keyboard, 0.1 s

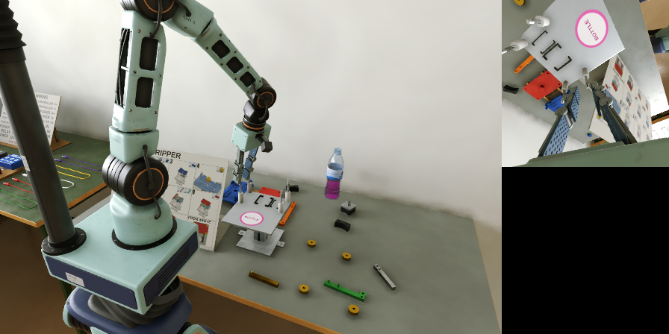R -25 502 914, -18 96 19, -70 1 -71, 26. Base. Camera 743, 0 46 89, 100 0 0

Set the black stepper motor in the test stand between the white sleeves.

> d15 r10 w13 e4 z36
